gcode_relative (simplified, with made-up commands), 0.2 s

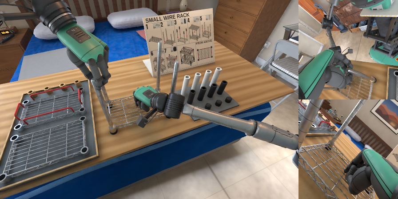R 524 99 233, 28 28 -92, 64 66 40, 0, tips 21 44 80, 17 51 125, 6 44 74, -10 40 66, -22 38 60. L 419 185 442, 1 0 -100, 39 92 1, 8, tips 12 -36 123, 24 -64 126, 6 -56 123, -10 -43 56, -22 -42 51. Base. Head 6 39. Camera 142 8 683, 68 8 -73, 10 -100 -1

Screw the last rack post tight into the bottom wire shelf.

T2 G91 G1 X-0.4 Y0.2 Z0.1 A-0.1 B0.0 C19.5 S16.0
T2 M100 (thumb) 0.2 3.9 0.1
T2 M100 (index) 0.1 -3.0 -0.5
T2 M100 (middle) 0.0 -4.3 0.9
T2 M100 (ring) 0.1 0.9 1.6
T2 M100 (little) -0.4 -0.4 1.0
